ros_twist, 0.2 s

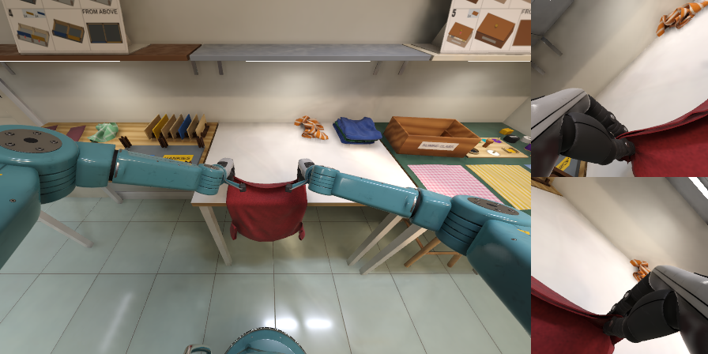R 627 -136 847, 28 0 -96, 96 -1 28, 0, tips 17 41 125, 21 53 126, 5 46 124. L 629 132 848, 28 0 -96, -96 1 -28, 0, tips 18 -44 124, 22 -54 127, 4 -44 124. Base. Head 0 46. Camera 158 0 1339, 70 0 -72, 0 -100 0

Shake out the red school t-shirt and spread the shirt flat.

right_twist: {linear: {x: 0.000, y: 0.000, z: 0.000}, angular: {x: 0.00, y: 0.00, z: 0.00}}
right_gripper: {position: 0.000}
right_thumb: {thumb_x: 0.000, thumb_y: 0.000, thumb_z: 0.000}
right_index: {index_x: 0.000, index_y: 0.000, index_z: 0.000}
right_middle: {middle_x: 0.000, middle_y: 0.000, middle_z: 0.000}
left_twist: {linear: {x: 0.000, y: 0.000, z: 0.000}, angular: {x: 0.00, y: 0.00, z: 0.00}}
left_gripper: {position: 0.000}
left_thumb: {thumb_x: 0.000, thumb_y: 0.000, thumb_z: 0.000}
left_index: {index_x: 0.000, index_y: 0.000, index_z: 0.000}
left_middle: {middle_x: 0.000, middle_y: 0.000, middle_z: 0.000}
cmd_vel: {linear: {x: 0.068, y: 0.000}, angular: {z: 0.00}}
head: {pan: 0.00, tilt: 0.00}
